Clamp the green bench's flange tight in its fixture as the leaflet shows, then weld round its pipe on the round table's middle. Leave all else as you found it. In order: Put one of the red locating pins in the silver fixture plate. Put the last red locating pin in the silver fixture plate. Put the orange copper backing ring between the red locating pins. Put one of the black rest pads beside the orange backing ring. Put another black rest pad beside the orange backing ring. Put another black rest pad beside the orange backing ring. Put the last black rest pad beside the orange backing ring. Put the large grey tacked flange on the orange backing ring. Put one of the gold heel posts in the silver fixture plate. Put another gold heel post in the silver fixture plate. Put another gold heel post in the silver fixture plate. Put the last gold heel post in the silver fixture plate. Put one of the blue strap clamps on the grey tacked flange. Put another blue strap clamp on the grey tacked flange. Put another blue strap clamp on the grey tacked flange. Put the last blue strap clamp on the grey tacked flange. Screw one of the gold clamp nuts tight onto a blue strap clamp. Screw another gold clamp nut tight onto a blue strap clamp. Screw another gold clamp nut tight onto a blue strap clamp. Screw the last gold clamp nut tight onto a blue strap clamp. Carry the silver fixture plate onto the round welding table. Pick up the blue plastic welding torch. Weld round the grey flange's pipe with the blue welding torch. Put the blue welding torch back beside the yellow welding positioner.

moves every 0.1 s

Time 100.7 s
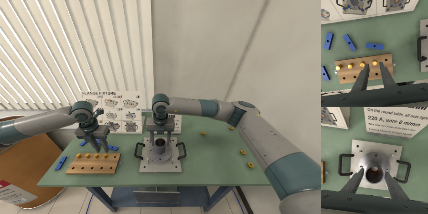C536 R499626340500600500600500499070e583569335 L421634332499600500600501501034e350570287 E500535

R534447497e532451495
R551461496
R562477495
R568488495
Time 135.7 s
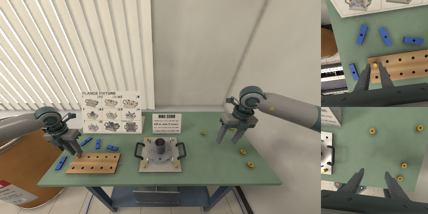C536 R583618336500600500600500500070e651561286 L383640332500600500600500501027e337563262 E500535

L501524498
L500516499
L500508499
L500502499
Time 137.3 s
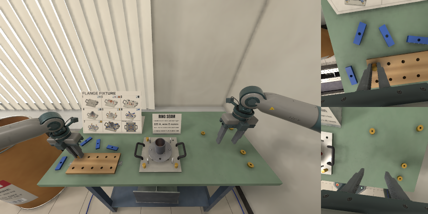C536 R583618336500600500600500500070e652561286 L384646332500600500600500500017e337565262 E500535

L500482499
L502469499500501500500
L507458501500502500500
L519450503500504500500e503488514
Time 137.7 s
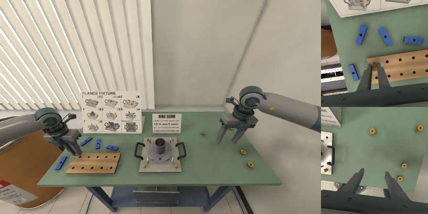C536 R583618336500600500600500500070e652561286 L384638332500600500600500500017e337563261 E500535

L534449507500505500500
L551459510499506500500
L563473512499506500500
L571487514499506500500
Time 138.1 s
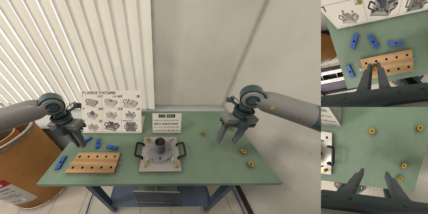C536 R583617336500600500600500500070e652560286 L397624335500600500600500494017e340559272 E500535

L574494515500505500500e532501563
L575497515500505499500
L575498514500505499500
L575499514500505499500
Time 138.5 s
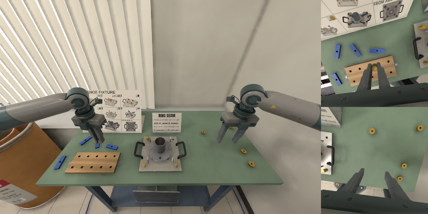C536 R583616336500600500600500500070e651560286 L421621340500600500599500488017e351559292 E500535

L575499514500505500500
L575499515501505500500
L575499515501505500500
L575499515501505499500
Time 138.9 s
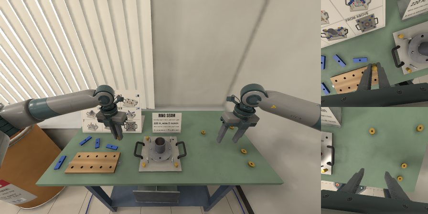C536 R583616336500600500600500500070e651560286 L444621345499600500599501483017e367560310 E500535

L574499514500505499500
L574499514500505499500e565501542
L574499514500505499500e566498538
L574499515501505499500
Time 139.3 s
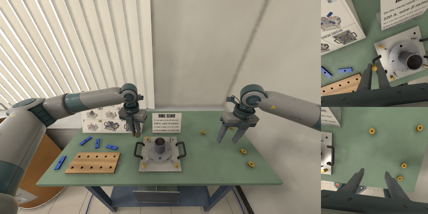C536 R583617336500600500600500500070e651560286 L468622350499600499597500477017e388561325 E500535

L574500515501505499500
L574499515501505499500
L574499515501505500500
L573499514501505500500
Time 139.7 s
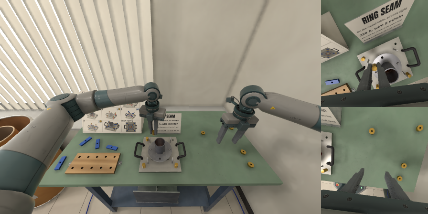C536 R583617336500600500600500500070e651560285 L492623355500600499596500472017e410561334 E500535

L572500514501504500500
L566508513501504499500e567502509
L557518512501504499500
L539535508
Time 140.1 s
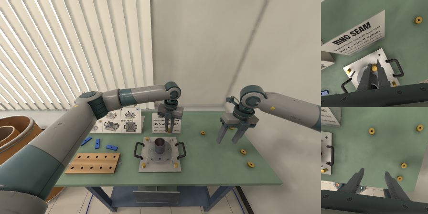C536 R583617336500600500600500500070e651560286 L513625360499600499595501468017e432562338 E500535

L521547504
L507547501
L501538500
L499522500
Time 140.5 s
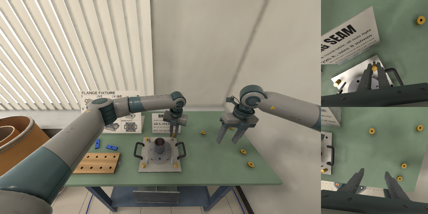C536 R583617336500600500600500500070e651560286 L519639361500600500594500466017e438570337 E500535

L499511499
hold
hold
hold
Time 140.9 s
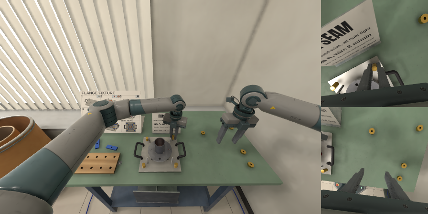C536 R583617336500600500600500500070e651560286 L519642361500600500594500466017e438572337 E500535

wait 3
L498499499
hold
hold
L498500498
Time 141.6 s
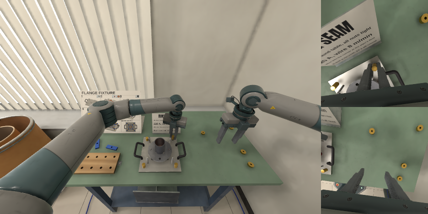C536 R583617336500600500600500500070e651560286 L519642361500600500594500466017e437572337 E500535

L498501498
L498504498
L498505499
L499506499
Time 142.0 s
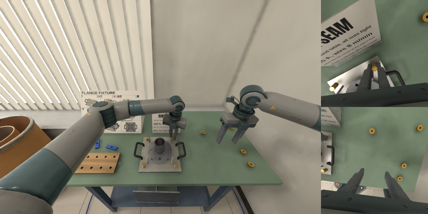C536 R583617336500600500600500500070e651560286 L519643361500600500594500466017e437573337 E500535

L499506499
L499507499
L498506499
L498504499
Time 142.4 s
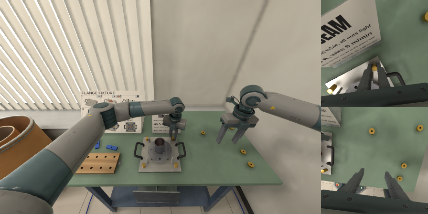C536 R583617336500600500600500500070e651560285 L519645361500600500594500466017e437574336 E500535

hold
hold
hold
L499499499500500500500
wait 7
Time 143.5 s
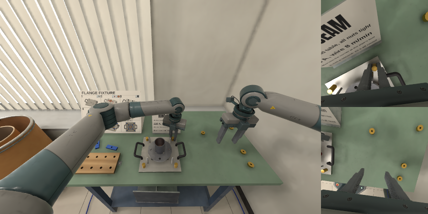C536 R583617336500600500600500500070e651560286 L519645361500600500594500466017e437574336 E500535

L499499499500500500515
L499499499500500500508
hold
hold
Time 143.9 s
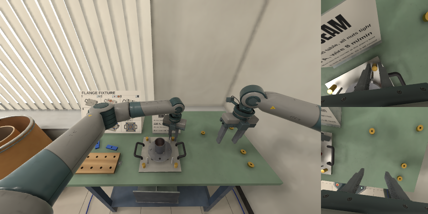C536 R583617336500600500600500500070e651560286 L519645361500600500594500466025e437574336 E500535

L499500499
L499494499
L498484499
L497470499500499500500
L495458499500498500500
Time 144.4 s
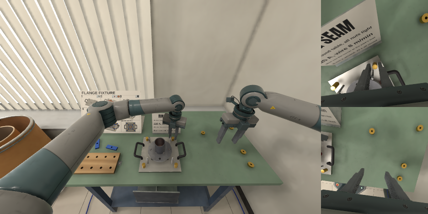C536 R583617336500600500600500500070e651560286 L518640361500600500594500467025e437572337 E500535

L485459498500496500500
L470468497500493500500
L452482496500491500500
L438492496500489500503e444496494
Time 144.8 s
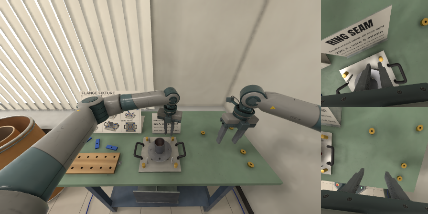C536 R583617336499600500600501500070e651560286 L509631361500600500596500474025e429567337 E500535

L430496496500488500500e437498490
L427498496500488500503e434499486
L426499495499488500500e434501482
L426499495499488500500e436501479
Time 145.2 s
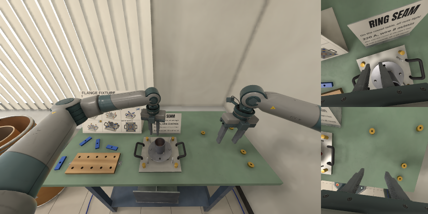C536 R583617336500600500600500500070e651560286 L486631360501600501599500487029e408567333 E500535

L426499495499488500500e438501476
L426499495499488501503e439499473
L426500495500489501500e441500470
L426500495500488501500e444498468
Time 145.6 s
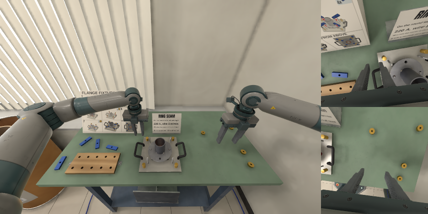C536 R583617336500600500600500500070e651560285 L463630359500600501600500500032e388566324 E500535

L426500495500488500500
L426499495499488500504
L426499496499488500500
L426499496500488500500
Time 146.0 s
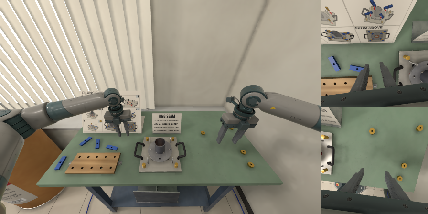C536 R583617336500600500600500500070e651560285 L440631357501600500599499513036e370566312 E500535

L426499496500488501500
L426499495500488501500e460493459
L426499495500489501500
L427500495500489500503
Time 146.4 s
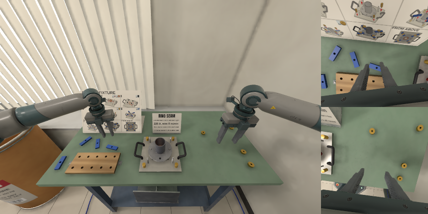C536 R583616336500600500600500500070e651560286 L417630356500600500597500526036e357564299 E500535

L432507496500489500500
L441518496500490500500
L456527497500493501500
L474528498500496501500
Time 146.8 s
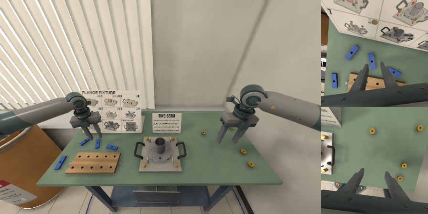C536 R583616336500600500600500500070e652560286 L399636356501600500594499535039e349565287 E500535

L488522499
L496512499
hold
hold
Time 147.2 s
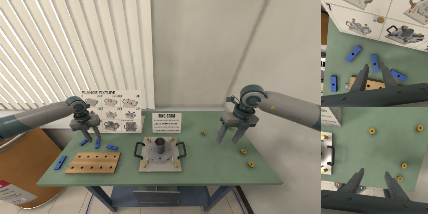C536 R583616336500600500600500500070e651560286 L397640355500600500593500536039e348567286 E500535

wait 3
L501499499
L502499499
hold
hold
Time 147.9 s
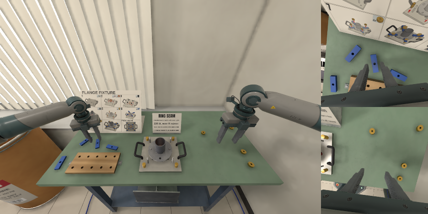C536 R583616336500600500600500500070e651560286 L397640355500600500593500536039e348567286 E500535

hold
L500501499500500500495
L500509499
L501519499500499500497
L501525499
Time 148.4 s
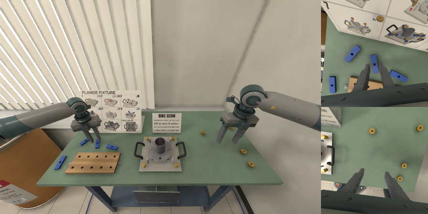C536 R583616336500600500600500500070e651560286 L397643355500600500593500536031e348568286 E500535

L501524499
L500516499
hold
hold
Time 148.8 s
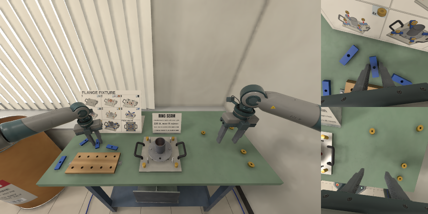C536 R583616336500600500600500500070e651560286 L397649355500600500593500537031e349570286 E500535

L500500498500500500496
hold
L500500499500500500473
hold
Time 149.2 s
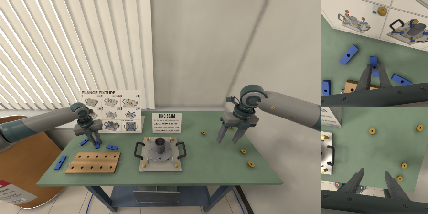C536 R583616336500600500600500500070e651560286 L397649355500600500593500537021e349571286 E500535

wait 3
L500499499
L500497499
L500491499e500495501
L501483499e500490502
L501471499500498500500
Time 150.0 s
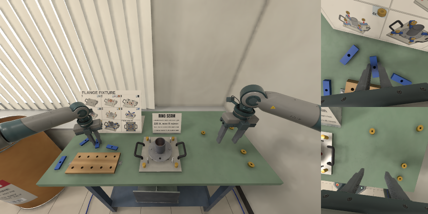C536 R583617336500600500600500500070e652560286 L397648355500600500593500537022e348570286 E500535

L504461499500496500500
L513450500500494500500
L525446500500492500500
L542453500500491500500
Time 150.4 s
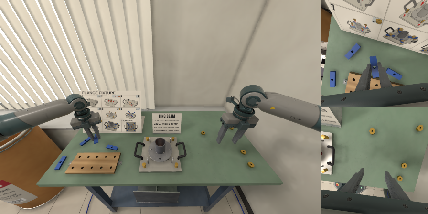C536 R583617336500600500600500500070e652560286 L401634356500600500591500542022e349565288 E500535

L557466499500490500500
L567480499500490500500e530497540
L572490500500491500500e534498543
L573496500500491500500
